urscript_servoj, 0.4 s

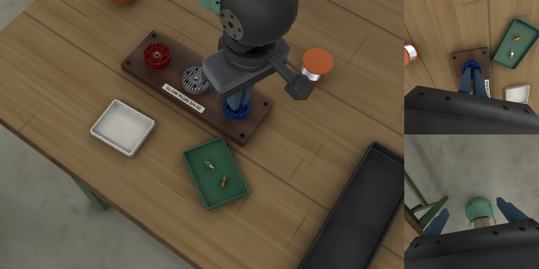R joints 105 31 -83 112 -73 98 -97, 642 4 236, 0 0 -100, 0 -100 0, 110. L joints 119 77 -123 87 96 -85 170, 722 736 50, 0 0 -100, -30 -95 0, 7. Torso joints 540. Camera 873 446 619, -25 33 -91, 76 65 3
servoj([1.8274, 0.5335, -1.4514, 1.9513, -1.2765, 1.7139, -1.6895]) # right
rq_move(0) # right
servoj([2.0816, 1.3451, -2.1435, 1.5151, 1.6814, -1.4917, 2.9675]) # left
rq_move(239) # left
set_torso([0.540])

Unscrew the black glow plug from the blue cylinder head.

servoj([2.0815, 1.3433, -2.1447, 1.5150, 1.6782, -1.4980, 2.9603]) # left
rq_move(204) # left
